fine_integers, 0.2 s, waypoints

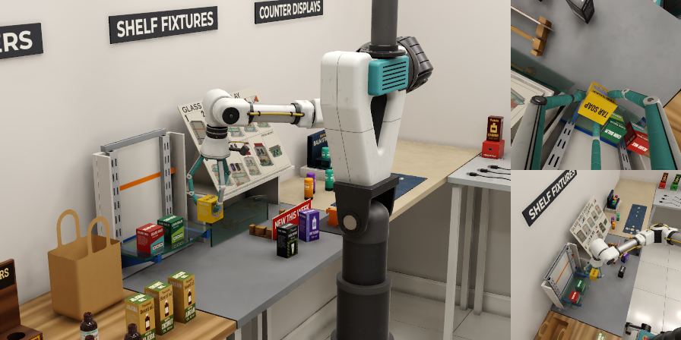R 591 -184 170, 13 0 -99, -4 100 0, 52, tips 0 -29 199, 29 17 199, -29 18 199. Base. Camera -739 1393 837, 57 -77 -27, -80 -59 -1
59085,-18361,17017,-568,30102,-21,5186,0,-2892,19875,2927,1689,19929,-2948,1751,19923,0,0,0

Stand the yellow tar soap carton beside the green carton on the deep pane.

66380,-17267,14254,-783,29984,36,3734,0,-2240,19729,1722,1251,19707,-1796,1190,19724,14,-31,-1
